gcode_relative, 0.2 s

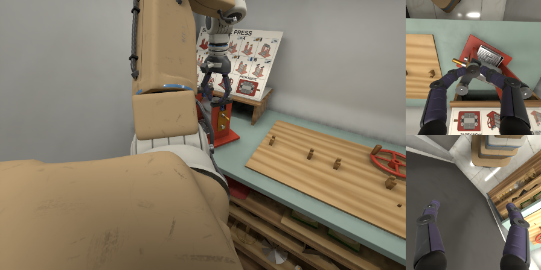R 347 -215 298, 0 0 -100, 0 100 0, 126, tips 0 -74 146, 0 74 147. L 193 668 205, 0 0 -100, -75 66 0, 24, tips 0 21 145, 0 -20 146. Base. Head 80 36. Camera 46 89 479, 14 79 -59, 99 -17 0

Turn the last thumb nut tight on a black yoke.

T2 G91 G1 X0.1 Y0.4 Z-0.2 A-0.1 B0.0 C-25.0 S9.2
